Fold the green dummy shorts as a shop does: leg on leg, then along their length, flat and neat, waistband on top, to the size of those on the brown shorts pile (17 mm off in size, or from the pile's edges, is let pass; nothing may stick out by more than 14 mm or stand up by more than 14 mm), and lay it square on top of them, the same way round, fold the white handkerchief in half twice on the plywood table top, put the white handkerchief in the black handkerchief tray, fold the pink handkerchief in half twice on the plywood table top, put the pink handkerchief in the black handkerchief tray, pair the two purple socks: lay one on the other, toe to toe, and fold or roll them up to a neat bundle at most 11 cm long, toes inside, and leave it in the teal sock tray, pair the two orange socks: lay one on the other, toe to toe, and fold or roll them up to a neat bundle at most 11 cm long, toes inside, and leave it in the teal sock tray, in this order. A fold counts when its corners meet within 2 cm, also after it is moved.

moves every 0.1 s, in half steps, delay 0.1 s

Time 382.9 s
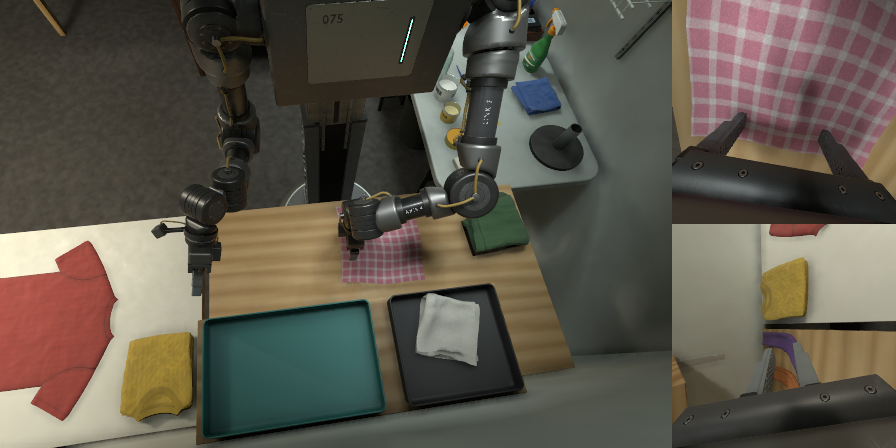C568 R425712291482571432468561573027e441704396 L520759340500600500509500400100e577669338

L489504490500490500500
hold
L500504498500498500500
hold
hold
Re469498502
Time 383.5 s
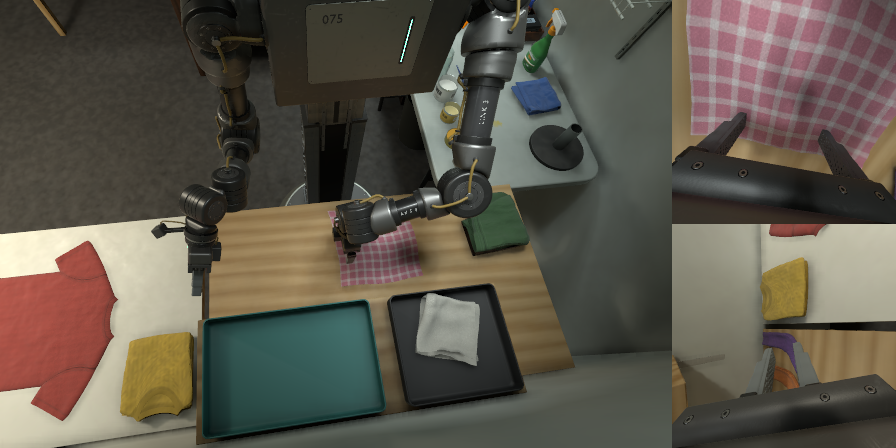C568 R425712291482571432468561573027e441704396 L517759338500600500518500402100e574669338

Re416488503
Re374476501
Re362466494
Re370458486
R504498499e379452480
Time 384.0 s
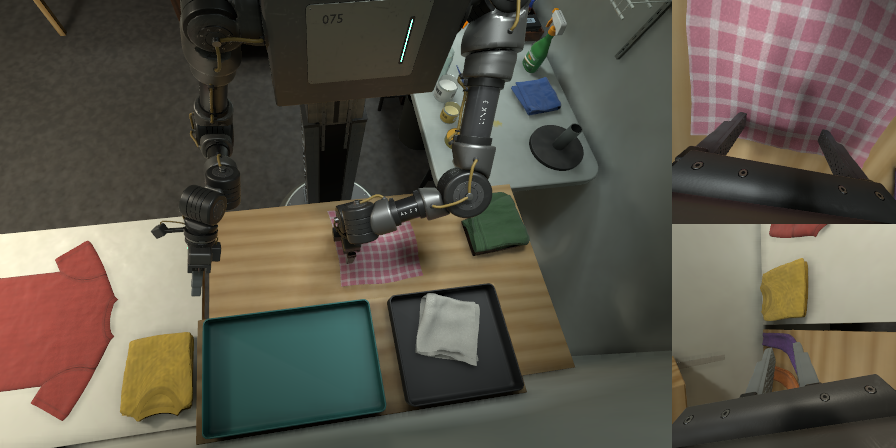C568 R424712291481571432468561573027e420699397 L517759338500600500518500402100e574669338

Re390446475
Re399444470
Re409440466
Re420440463
Re430440462
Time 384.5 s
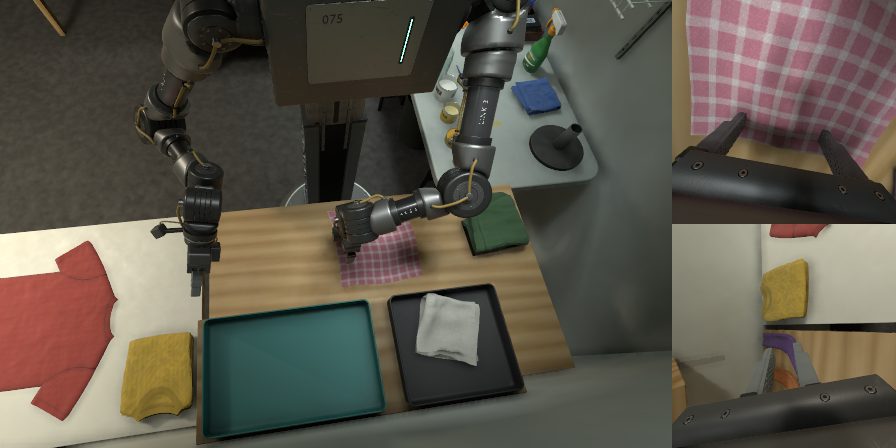C568 R424712291481571432468561573027e392686390 L517759338500600500518500402100e574669338

Re439442462
Re446442460
Re455444460
Re460446459
Re466448457
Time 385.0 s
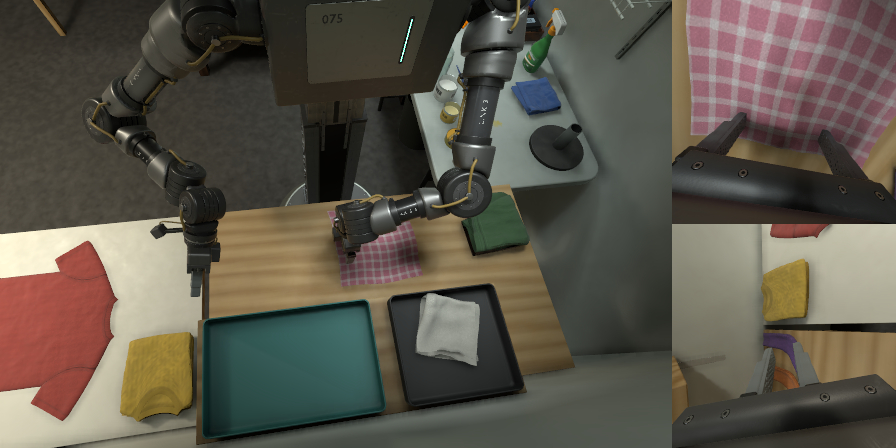C568 R424712291481571432468561573027e377670379 L516759338500600500518500402100e574669339

Re472448456
Re478450454
R502504501e482452453
Re486454454
Re490456455
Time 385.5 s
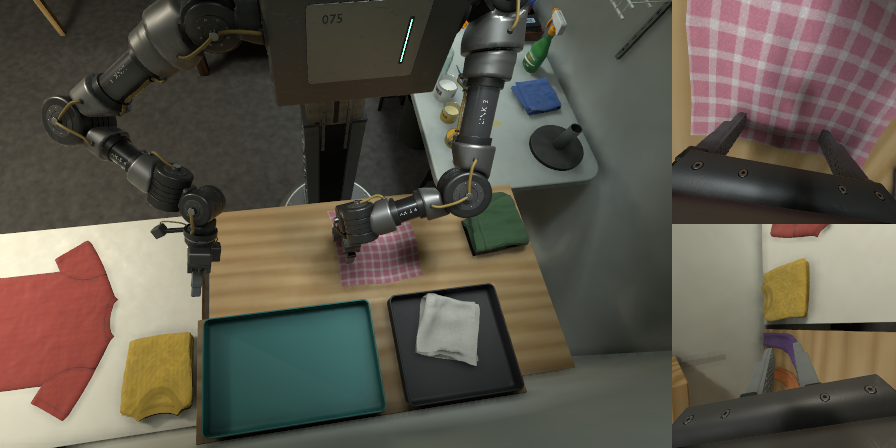C568 R425711291481571432468561572027e370657367 L517759338500600500518500402100e574669338

Re494464460
hold
R499504502
hold
hold
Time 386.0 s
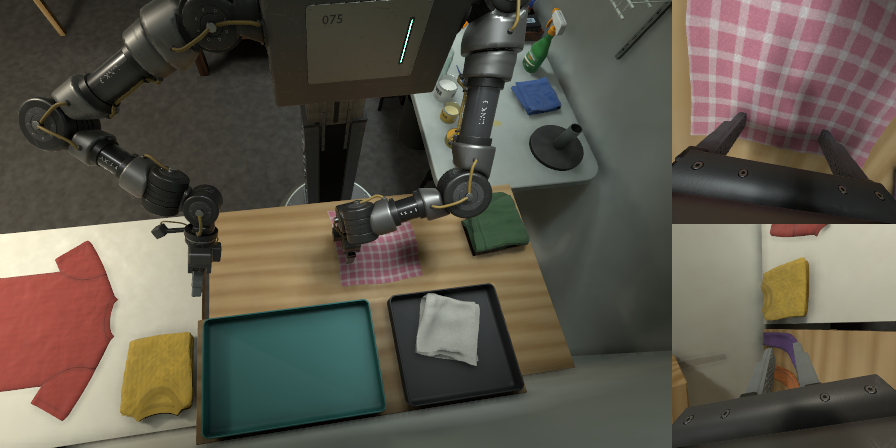C568 R425712291481571432468561573027e368650360 L517759338500600500518500402100e574669338

hold
R520502499502496493500e511526503 L501500498
R527504501505496486500e523550511 L501494498
R533508506509498479500e528552505 L501486498e501488489
R538512511512498474500e520530497 L502480500e500480485
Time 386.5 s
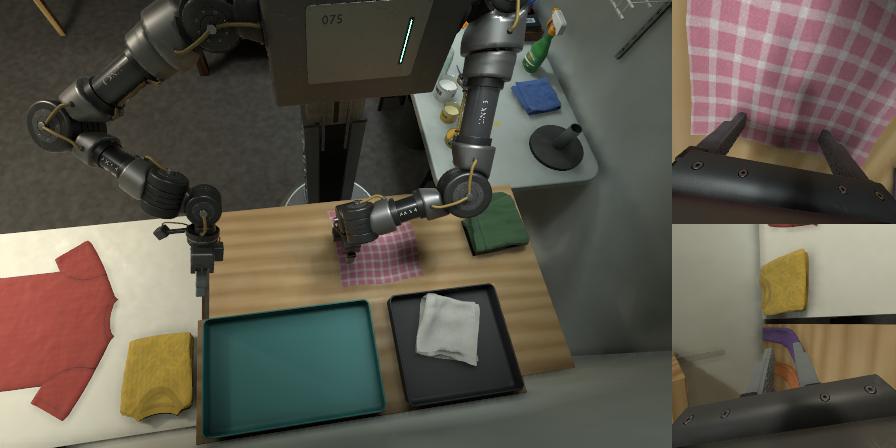C568 R428712291486573433470562573027e370654361 L517758338500600500518500402100e574669338

R547512513515496471500e512510491 L504480499e500476484
R551512512515494469500 L506480500e502478485
R552510509515494469500 L508480498e506478484
R552512511515494469500 L512482499e509480485
R552510511515494469500 L514484498e511478485
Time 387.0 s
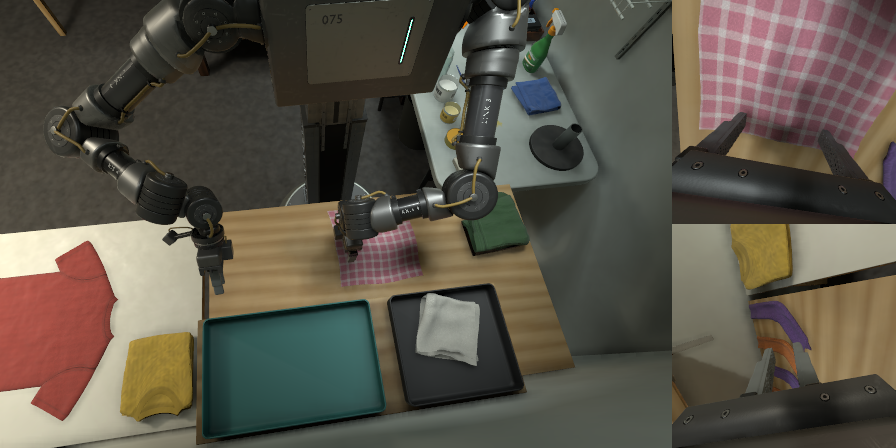C568 R439715294507581441483559579027e373658360 L518754337500600500518500402100e574664334

R554510511514494467500 L516484500500500500496e513476484
R559512512513494472500 L520482499e516474483
R563514513515494478500 L524482496500500500483e521476486
R572520516517496487500 L535480491498502500500e534476487
R579524517519496495500 L547480484498502500486
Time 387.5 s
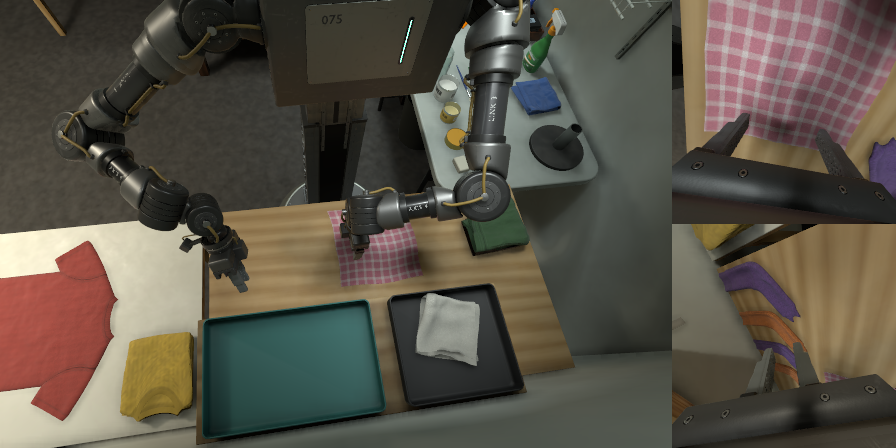C568 R453718296530583453492552585027e376662359 L522749337500600500518500402085e578658331

R587526519520496499500 L564478475498500500500
R592528520521496501500 L575478470496500501488
R595532523521496501500e588532432 L582478466
R597534525521496501500e584512425 L586480465496502501488
R595534523521496501500e581496421 L584482464
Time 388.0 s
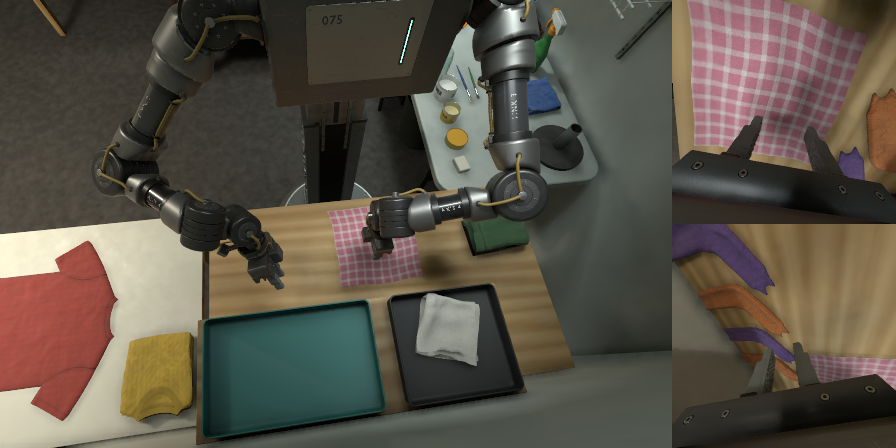C568 R475725301534589468491537593027e394672344 L538744331499600497517497402058e594652329

R592534522519496503500e584492425 L580486465499502502492
R590532520520498507500e594484422 L570490467
R592530520519498512500e608474414 L561494472498502500496
R589528516517498518500e628460411 L551498474500500500500
R585528515515500527500e650452416 L546502478504500501496
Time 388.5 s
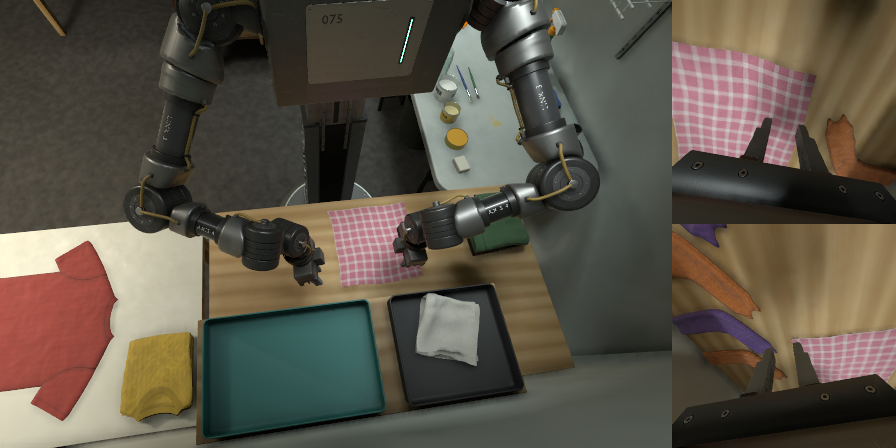C568 R499733306531594485487519597027e417669324 L556740322498600495516496401034e612645332

R582528514516500531500e666444430 L542504479
R582528514514500531500e673442449 L540504479504500501500
R567522512513500526500e645450471 L533504483504500501500
R550514510509500518500e611464488 L522504488
R526508506505500511500e564480498 L509502496502500500500
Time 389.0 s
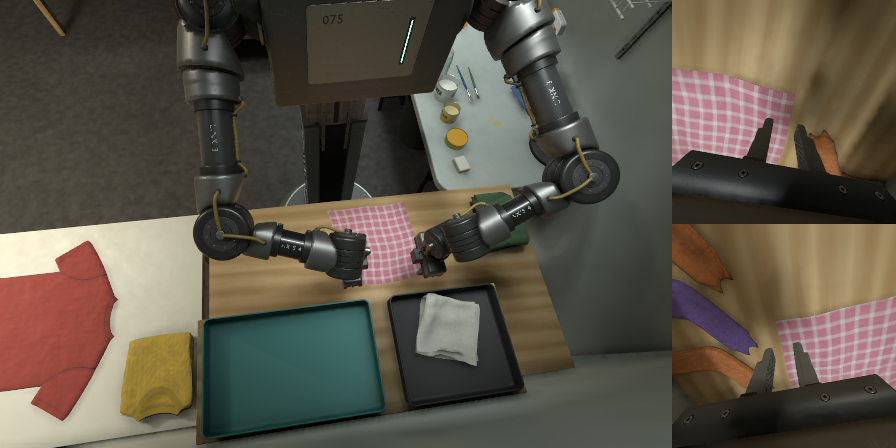C568 R519741309508600498485503599027e455656308 L567741316497600499516499401030e619643334

Re525492500 L500500498500500500497
hold
L498500500
hold
hold
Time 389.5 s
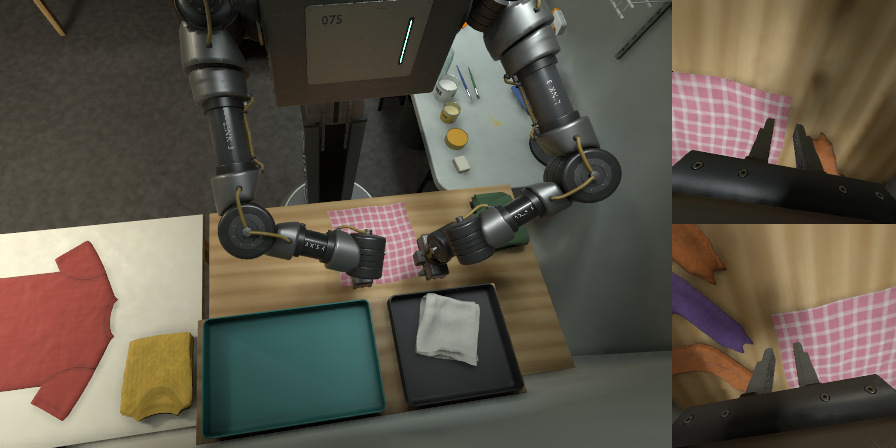C568 R522742310503600500485500599027e464654308 L568742316497600500515500401027e620643335

hold
hold
hold
hold
hold
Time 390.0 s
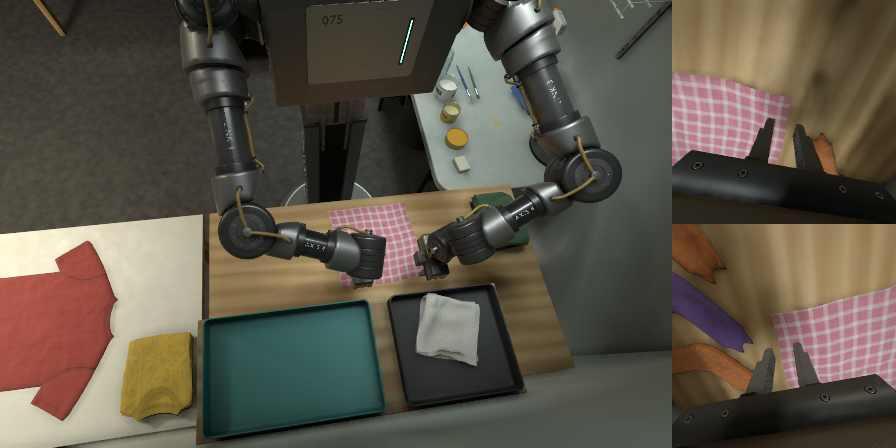C568 R522742310503600500485500599027e464654308 L568742316497600499516500401027e620643335

L498500499
hold
hold
hold
R497522497502500500500e504500501 L494522500502500500500
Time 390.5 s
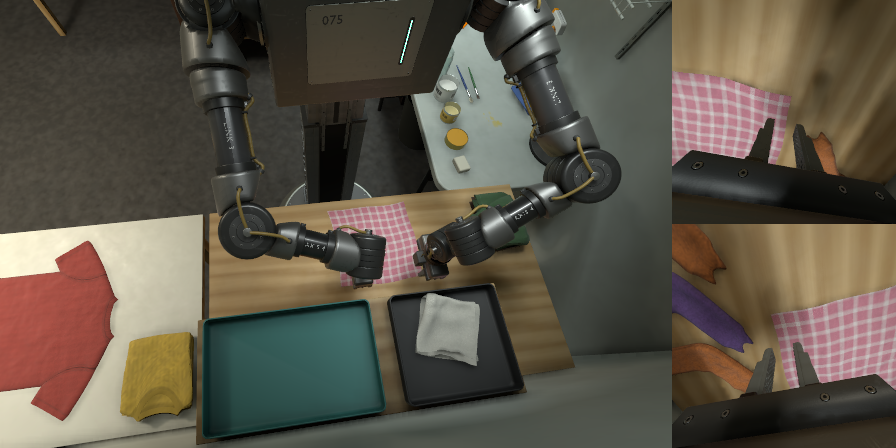C568 R522742310503600500484500599027e463654308 L568742315497600499516500401027e620643334

R496546493502500501500e511502503 L489544499504498499500
R496558491502498501500e517512510 L487558499
R498554492502498501500 L491554498504500499500
R499550496 L496550499
R500544500 L498544500
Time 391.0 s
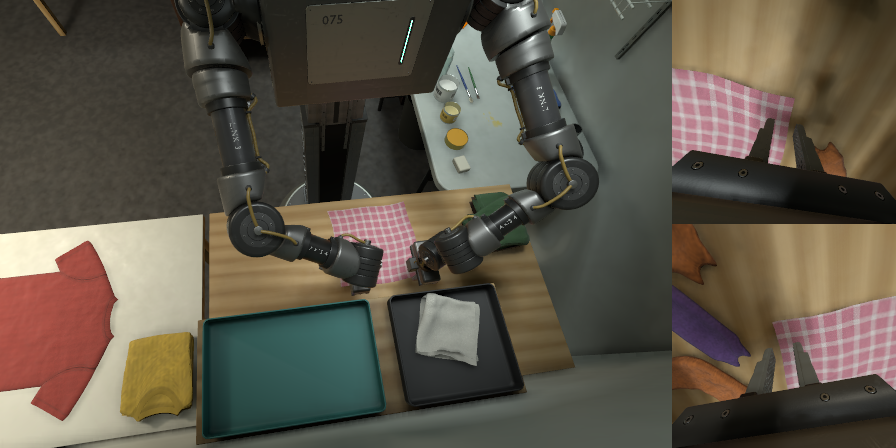C568 R522753308501600502484498599027e466656310 L566753315498600503516503401027e614649335

R500532502500500500500 L499534502
R500520502 L500520500
R500510500 L500508500
L500504500
R498504500
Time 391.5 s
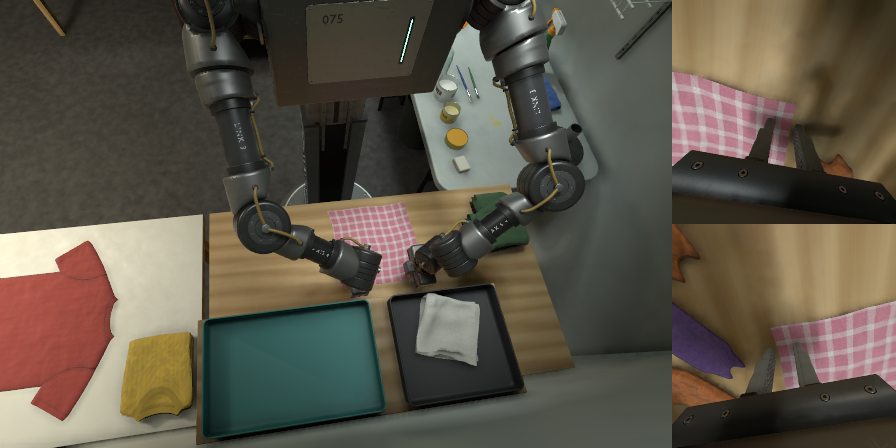C568 R522759308501600503484497599027e468659312 L566759315498600502516503401027e611653336

L500502500
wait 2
R498504500500500500496 L499502502500500500495
R499504502500500500492 L499502504500500500491
R497504505 L499502504
R497504505500500500497 L499502504500498500491
R497504505502500500500 L501502504
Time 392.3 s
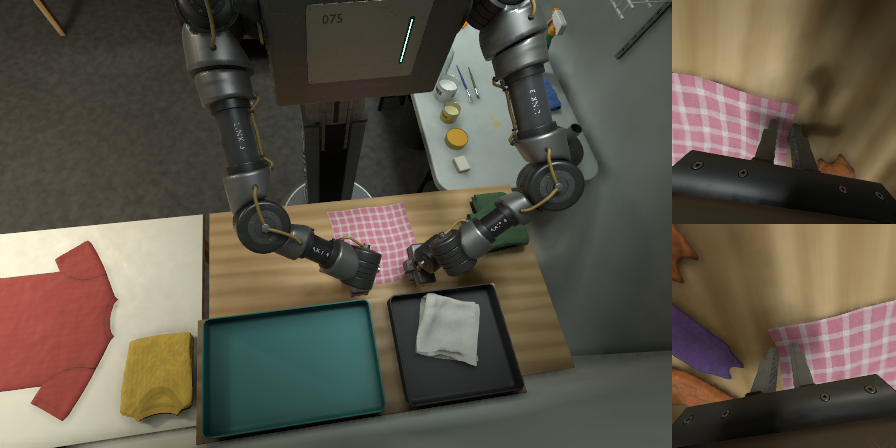C568 R522759309501600503484498599018e468660312 L565759316498600503516503401018e611653336

R499504504502500500496 L501502504502500500497
R497504505502500501500 L501502504
R497504505502500501496 L499502504502500501496
R497504505 L499502504502500501500
R498504507502500500497 L500504506502500501497
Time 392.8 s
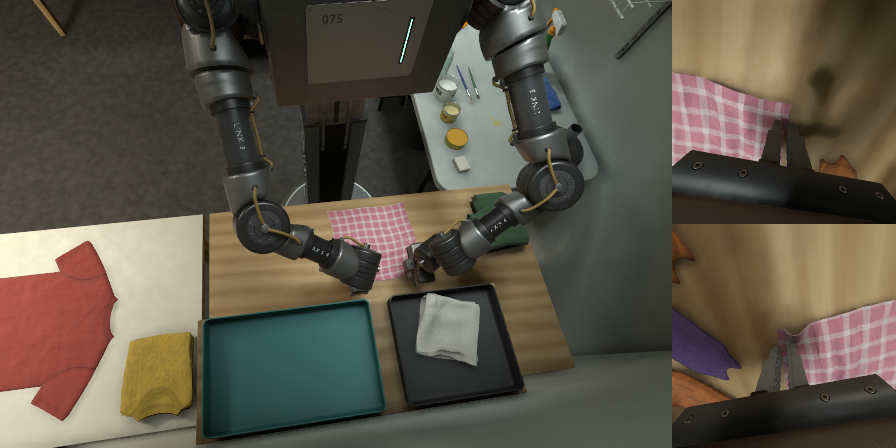C568 R522759309501600504484496599011e468660312 L565759317498600504516504401008e612654336

R498504507
R498504507 L500504506502500500500
L500504506
R497504505
hold
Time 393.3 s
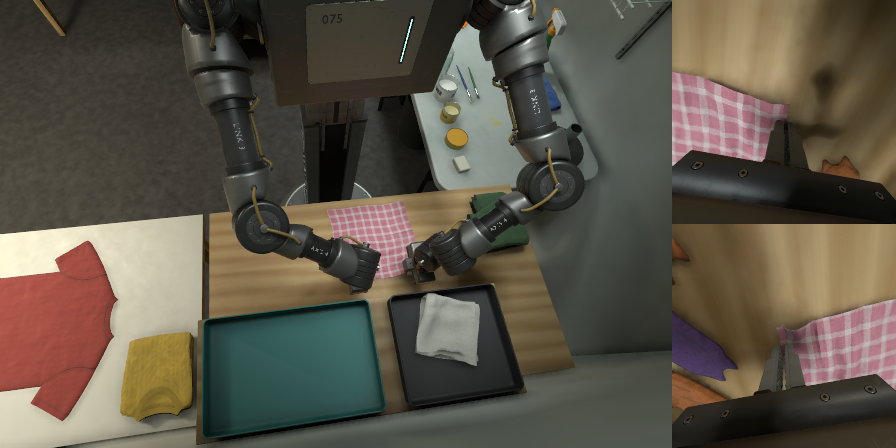C568 R522759311501600505484496599006e468660313 L565759318497600505517505402003e612654336

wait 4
R498502500 L500502502
R498500500 L500500502
R498498500498500500500 L500498502498500499500
R500496500498500500495 L500496502
R500492502496500499500 L500494502496500499500
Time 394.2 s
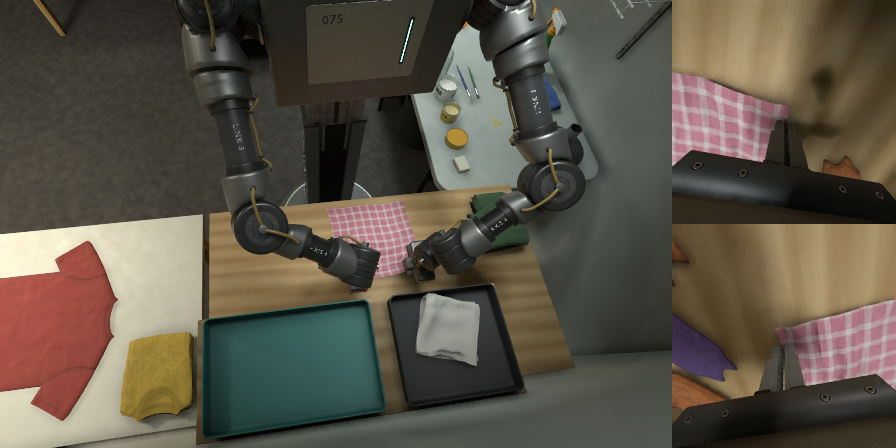C568 R521759311501600504484496599005e467660312 L565758318498600504517504401002e612654336

R500490502496500499500 L500492500496500499500
R499488502496500499500 L499488502496500499500
R500490502496500499500 L499488502496500499500
R500494502 Le503492497
hold
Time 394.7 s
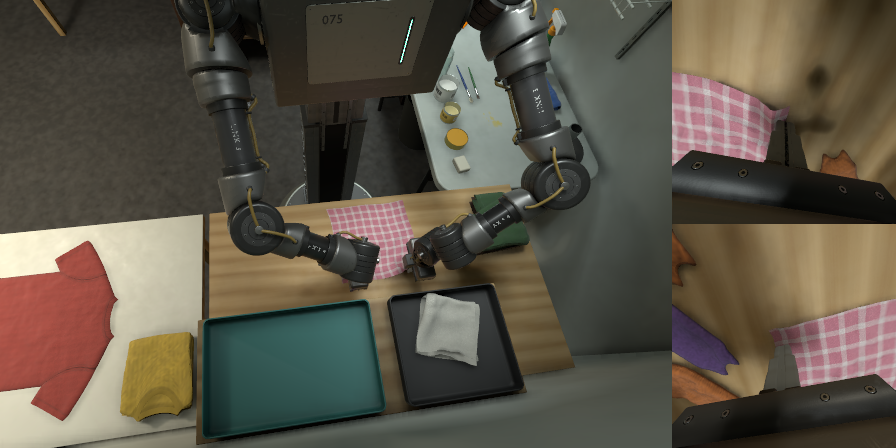C568 R521756311502600501484500599000e466659312 L565756319498600500517501401002e614653337

hold
R500500500500500500514
R500496498
R500492498500500502527
R500490498
hold
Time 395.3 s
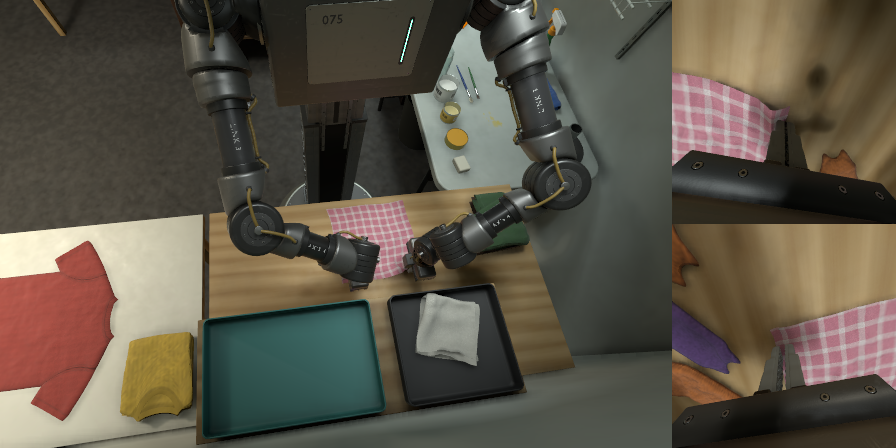C568 R521755311502600501484500599013e466659311 L565756319498600500517501401002e614652336

hold
R500504500
hold
hold
hold
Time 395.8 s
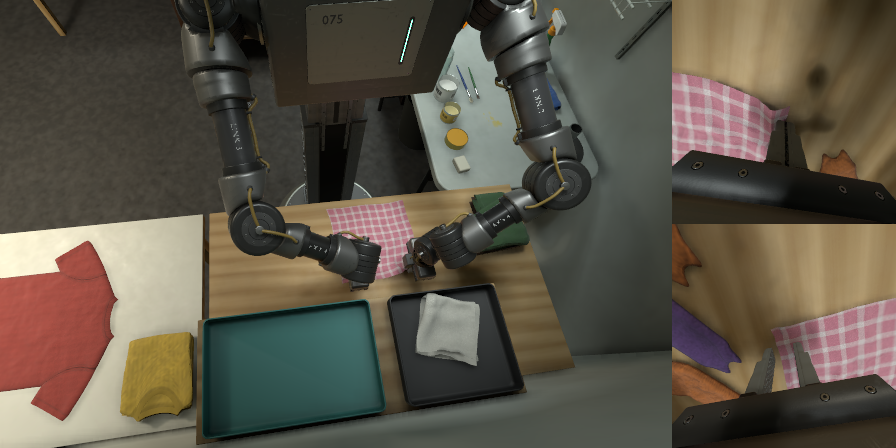C568 R521755311501600501484499599027e466659311 L565756319498600500517501401002e614652336

R500510500
R500520500
R500522500
R500516500
hold
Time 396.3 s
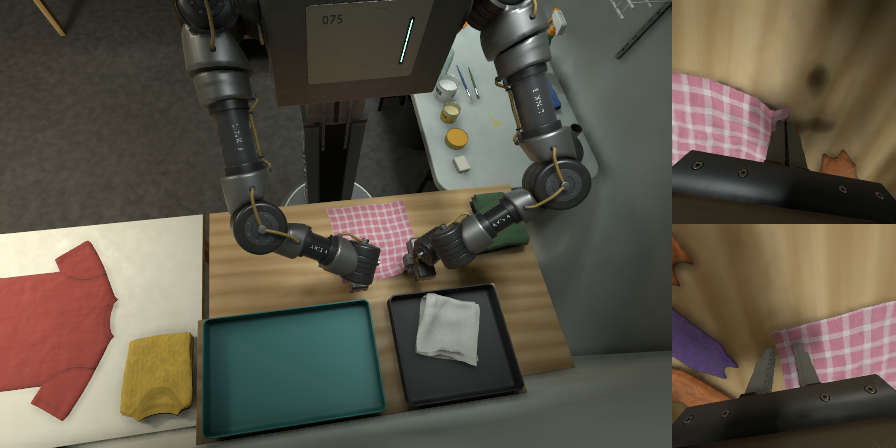C568 R521758311501600501484499599027e467660312 L565756319498600500517501401002e614652336

R500502502500500500496
R499502502
R499502504500500500492
R499502504
R499504504500500500497
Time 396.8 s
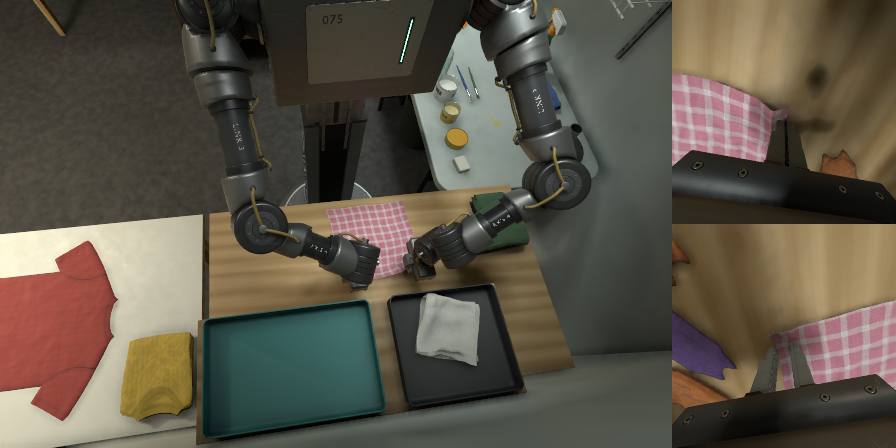C568 R521759311501600501483499599019e467661313 L565756319498600500517501401002e614652336

R498504507
R498502507500500500497
hold
R499504502
hold
hold
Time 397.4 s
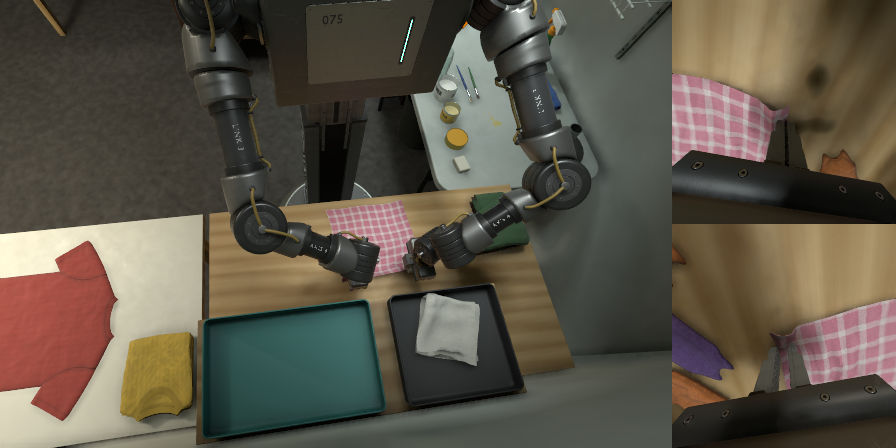C568 R521759312501600501483499599014e466661313 L565756319498600500517501401002e614652336

R499504504502500500496
R498502507502500500494
R498502507
R497502505500500502495
R497502505
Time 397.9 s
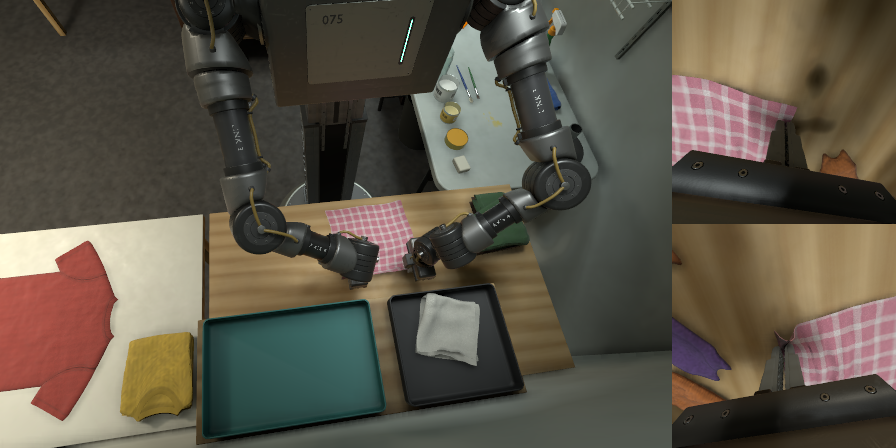C568 R521759313501600502483499599002e466661313 L565756319498600500517501401002e614652336

R497502505
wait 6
R498500500
hold
hold
hold
hold
hold
R498500500500500498500
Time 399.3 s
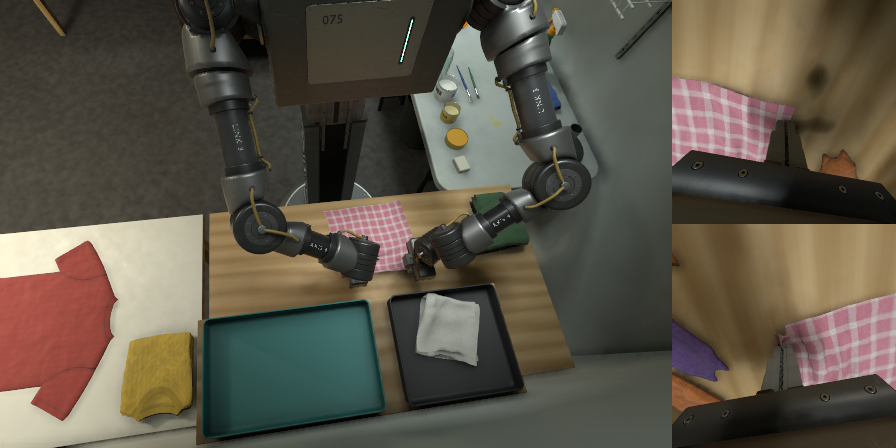C568 R521759314501600502483498599002e466661313 L565756319498600500517501401002e614652336

R498498500
hold
R500496500498500500500
R500494502
R500492502
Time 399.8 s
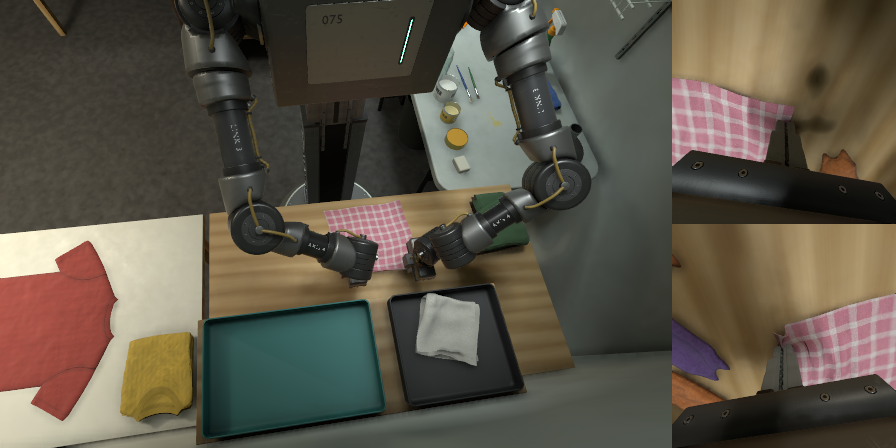C568 R521758314502600501484499599002e465661313 L565756319498600500517501401002e614652336

R499492502
hold
hold
hold
R500490500493500498500 L500486502494500500500
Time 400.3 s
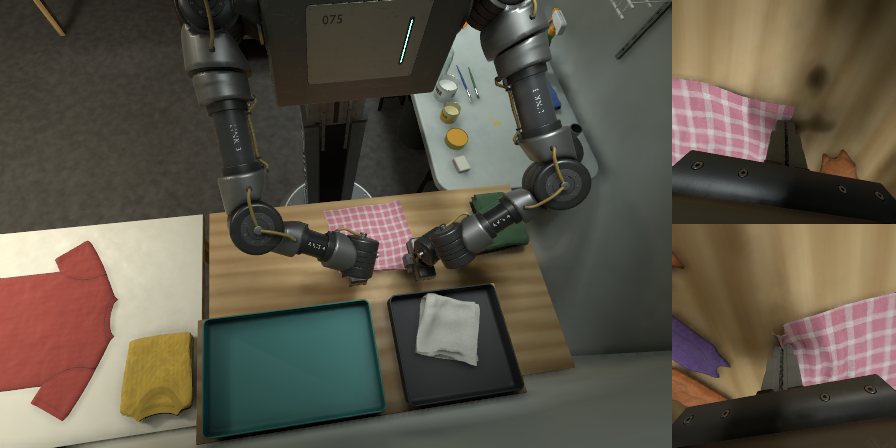C568 R521757314501600501483500599002e465661312 L565756319498600500517501401002e614652336

R500482500487500497500 L501474504487500499500
R500476502484500496500 L500468506485500498500
R500476502484500496500 L498468509483500498500
R499474502480502495500 L499470511479500497500
R499474502476502494500 L499470513474500496500
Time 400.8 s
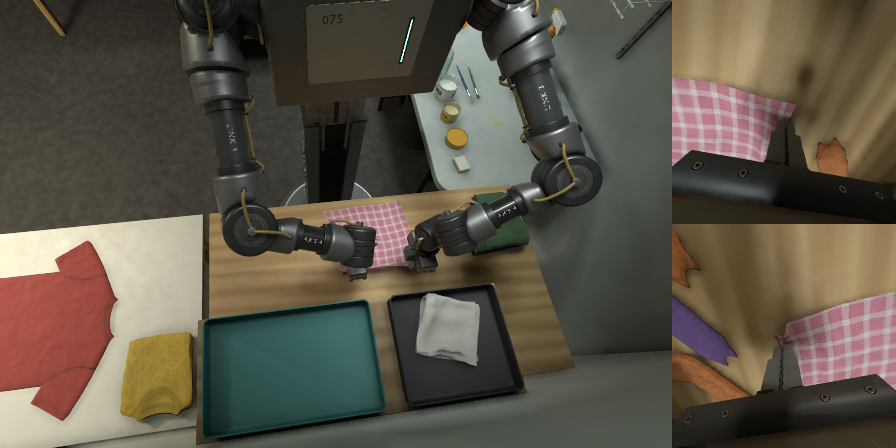C568 R521752315505599489484511598002e462660311 L565749320499599489517489402002e618650337

R497476505472500495500 L496470517472500495500
R498476507470500495500 L497470521472500495500
R498474509470500495500e519498503 L496472526470500495500
R498474509472500495500e529492501 L496474524472500495500
R499482504483500496500e523492500 L498482515483500496500
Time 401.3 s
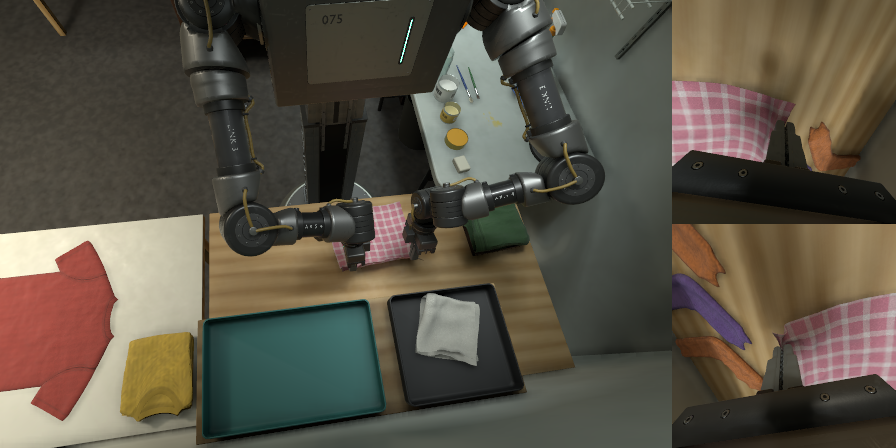C568 R520745316509593465485536592002e462660311 L564742325502593464516464408002e620651339

R499494502e513496501 L499494504
Re504498501 L500500500
L500502500500500500500
hold
hold
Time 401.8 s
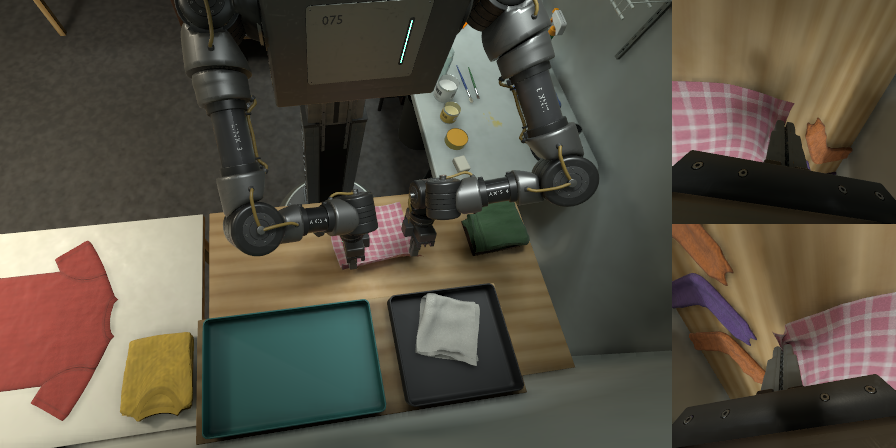C568 R520744317510591461486540590002e465659311 L563741326503591459515460410002e619652339

hold
hold
hold
B496500500
B485500500
R499498502498500500500 B471500500
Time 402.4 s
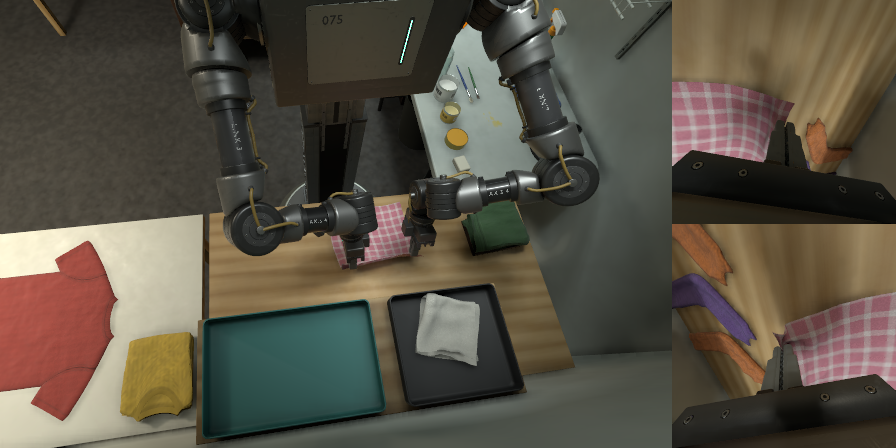C568 R520744317510592461486540591002e465659311 L563741326503591460515460410002e619652340

R498496509 B457500500
B448500500
B444500500
B445500500
B451500500
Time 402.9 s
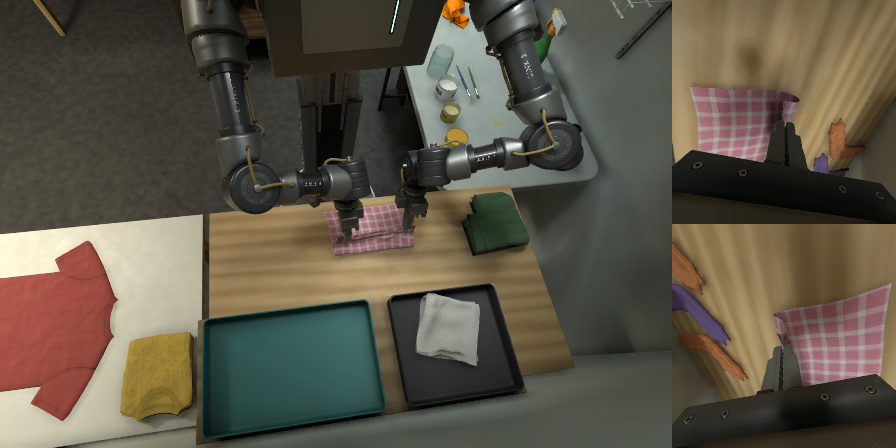C568 R516744341510591460486541590002e461659334 L560740350503591459515459410002e615652362

B462500500
B476500500
hold
hold
hold
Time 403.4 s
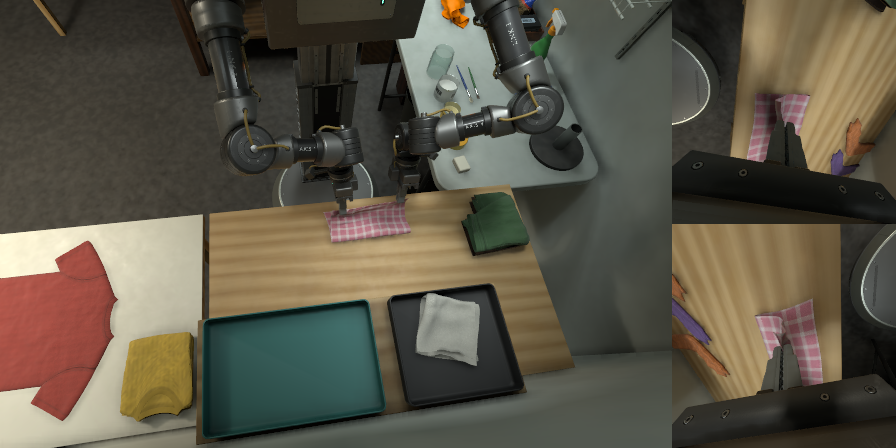C568 R513744358510591460486541590002e458659352 L556740368503591459515459410002e612652380

hold
hold
hold
hold
hold
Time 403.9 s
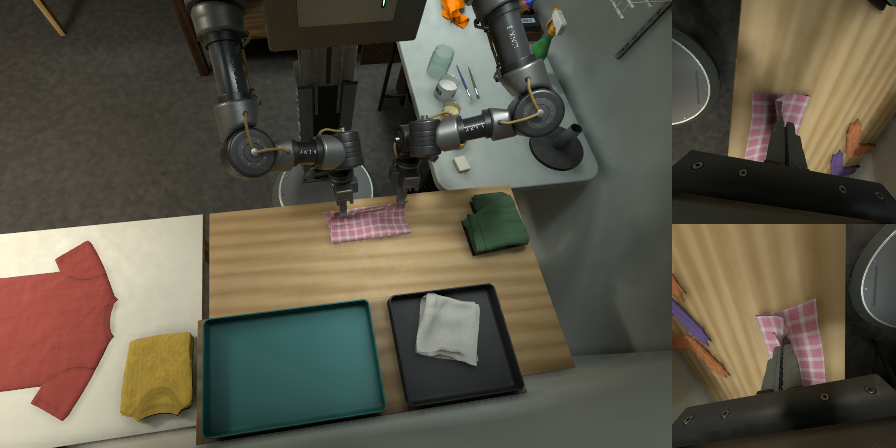C568 R513744357510591460486541590002e458659351 L557740367503591459515459410002e612652379

hold
hold
hold
hold
hold
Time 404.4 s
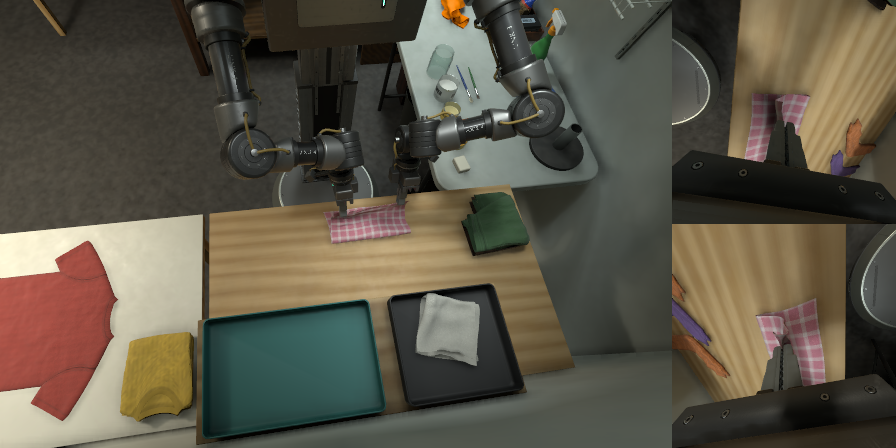C568 R514744357510591461486541590002e458659351 L557741366503591460515460410002e612652379

hold
hold
hold
hold
hold
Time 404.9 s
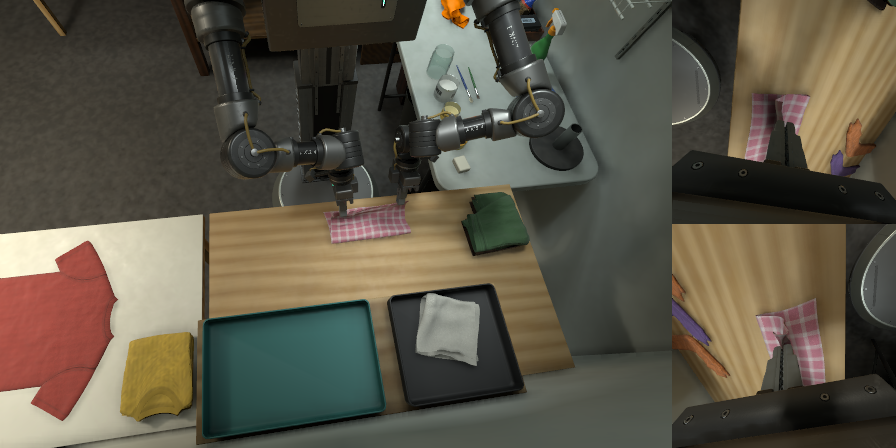C568 R514744357510591461486541590002e458659351 L557741366503591460515460410002e612652379

hold
R500500500
L500500500
hold
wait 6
R493510504494500500500 L496512501494500500500
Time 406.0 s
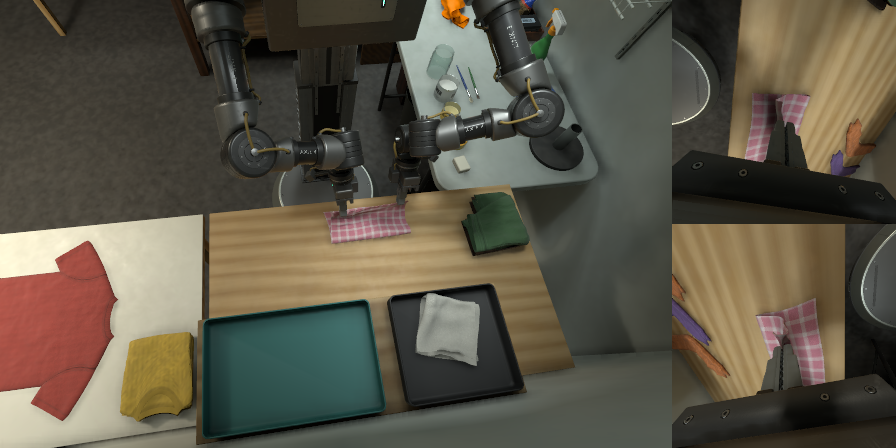C568 R514744357510591460486541590002e458659351 L557741366503591460515460410002e612652379

R487520507489498499500 L492524502489498497500
R486524508485498498500 L491532504484496496500
R485522506485500498500 L488530503485498498500
R487522507487500497500 L490530502489498499500
R487520507 L493528504494500500500
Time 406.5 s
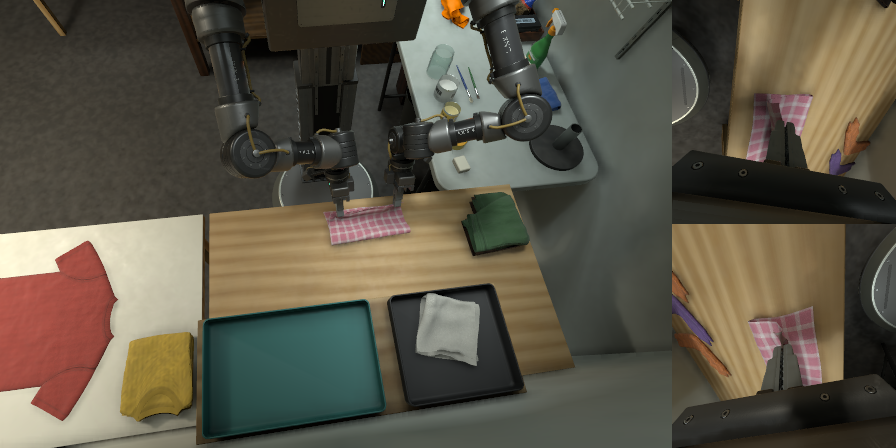C568 R511748358512587453486549586002e457663354 L555746367505587451516451414002e609658381

R489520505494500500500 L493526506494500500500
R491520504 L493526504494500500500
R493520506 L497526503
R495518503 L499522502
R497514503 L500514502
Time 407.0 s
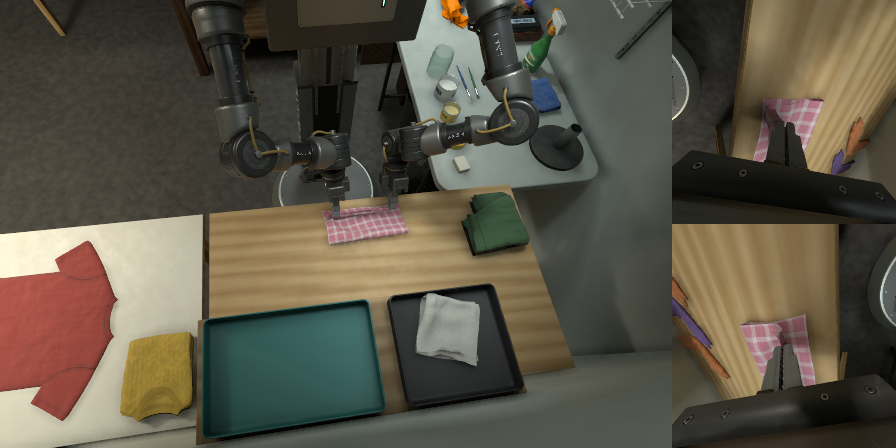C568 R509753360512585449486553584002e457665355 L553753368506585447516447417002e604659379

hold
hold
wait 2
R498500500498500500500
hold
hold
